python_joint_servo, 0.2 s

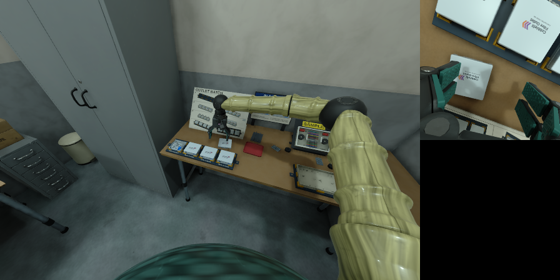R joints 100 29 72 88 100 78 -111, 826 -74 874, 0 1 -100, 22 98 1, 96. Torso joints 577. Base. Camera 135 -3 1435, 76 -2 -65, -2 -100 0
arm.servo_j([1.753, 0.513, 1.264, 1.539, 1.742, 1.357, -1.938])
arm.gripper.move(0.096)
torso.move(0.577)
base.move(0.000, 0.000, 0.000)

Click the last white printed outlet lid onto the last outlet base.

arm.servo_j([1.735, 0.553, 1.251, 1.522, 1.729, 1.342, -2.018])
